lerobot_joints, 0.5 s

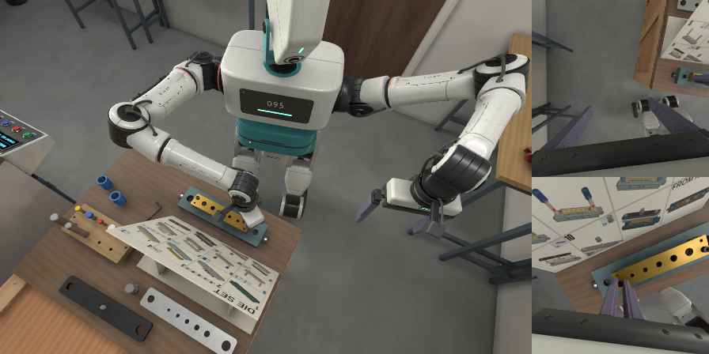R joints 105 17 -110 103 -79 72 130, 402 -29 66, 1 0 -100, -74 -67 -1, 12. L joints -21 131 37 99 -51 92 -150, 407 330 298, 0 0 -100, 0 -100 0, 128. Torso joints 285. Base. Camera 678 58 910, -47 -6 -88, -19 98 4
{"right_j1.pos": 105.1, "right_j2.pos": 16.7, "right_j3.pos": -109.8, "right_j4.pos": 103.5, "right_j5.pos": -79.2, "right_j6.pos": 71.8, "right_j7.pos": 130.5, "right_grip.pos": 9, "left_j1.pos": -21.2, "left_j2.pos": 130.7, "left_j3.pos": 36.9, "left_j4.pos": 99.1, "left_j5.pos": -51.5, "left_j6.pos": 92.2, "left_j7.pos": -149.5, "left_grip.pos": 100, "t1.pos": 285.0, "forward.pos": 0.0, "left.pos": 0.0, "turn_left.pos": 0.0}

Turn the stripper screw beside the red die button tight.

{"right_j1.pos": 106.4, "right_j2.pos": 16.2, "right_j3.pos": -111.3, "right_j4.pos": 103.4, "right_j5.pos": -77.9, "right_j6.pos": 70.5, "right_j7.pos": 163.3, "right_grip.pos": 22, "left_j1.pos": -21.2, "left_j2.pos": 130.7, "left_j3.pos": 36.9, "left_j4.pos": 99.1, "left_j5.pos": -51.5, "left_j6.pos": 92.2, "left_j7.pos": -149.5, "left_grip.pos": 100, "t1.pos": 285.0, "forward.pos": -0.2, "left.pos": 0.0, "turn_left.pos": 0.0}
